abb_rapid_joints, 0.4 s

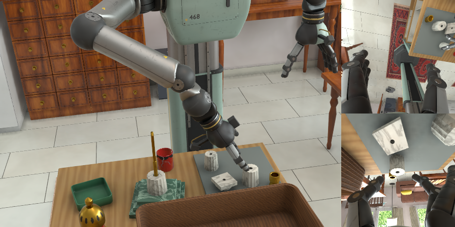R joints 91 36 -114 98 -37 10 -21, 543 -45 99, 4 52 -85, -100 9 1, 64, tips 0 -42 144, 23 102 129, 0 39 146, -23 102 129. L joints 136 41 -125 125 -69 26 -102, 438 209 299, 0 0 -100, 0 -100 0, 126, tips 0 76 145, 23 -74 147, 0 -74 147, -23 -74 147. Torso joints 789. Base. Camera 1589 -451 849, -87 17 -47, 23 97 -6
T_ROB_R: MoveAbsJ [90.8,35.8,-114.1,98.0,-37.3,10.0,-21.1], vmax, fine, tool0;
T_ROB_R: g_MoveTo 63.5;
T_ROB_R: Set_thumb [0.0,-41.8,144.4];
T_ROB_R: Set_index [23.0,102.2,129.2];
T_ROB_R: Set_middle [0.0,39.4,146.3];
T_ROB_R: Set_ring [-23.0,102.2,129.2];
T_ROB_L: MoveAbsJ [136.5,40.8,-125.2,125.0,-68.9,26.3,-101.6], vmax, fine, tool0;
T_ROB_L: g_MoveTo 126.1;
T_ROB_L: Set_thumb [0.0,75.7,144.9];
T_ROB_L: Set_index [23.0,-74.0,146.6];
T_ROB_L: Set_middle [0.0,-74.0,146.6];
T_ROB_L: Set_ring [-23.0,-74.0,146.6];
Set_torso [789.1];
Set_base [0.0,0.0,0.0];

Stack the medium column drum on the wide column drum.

T_ROB_R: MoveAbsJ [86.1,31.2,-114.4,92.9,-34.7,8.2,-22.4], vmax, fine, tool0;
T_ROB_R: g_MoveTo 49.5;
T_ROB_R: Set_thumb [0.0,-34.5,144.4];
T_ROB_R: Set_index [23.0,102.1,129.6];
T_ROB_R: Set_middle [0.0,31.9,146.3];
T_ROB_R: Set_ring [-23.0,101.9,129.4];
T_ROB_L: MoveAbsJ [136.5,40.9,-125.1,125.1,-68.9,26.3,-101.5], vmax, fine, tool0;
